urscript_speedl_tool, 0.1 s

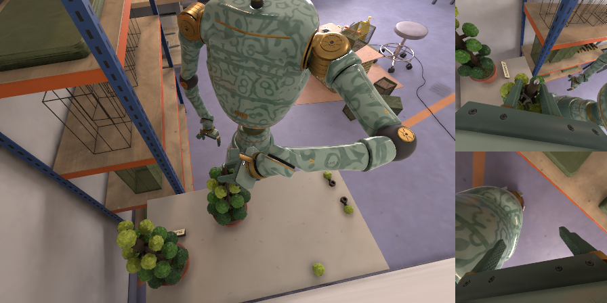R -169 1216 897, 1 100 0, -87 1 50, 110. L -40 613 332, -69 68 24, 33 0 95, 35. Base. Camera 1715, -4 83 55, 100 5 0

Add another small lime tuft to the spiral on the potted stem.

speedl(in_tool([0.000, 0.000, 0.000, 0.00, 0.00, 0.00]), a=5) # right
rq_move(0) # right
speedl(in_tool([0.022, 0.007, -0.155, 0.00, 0.00, 0.00]), a=5) # left
rq_move(173) # left
set_base([0.000, 0.000, 0.00])
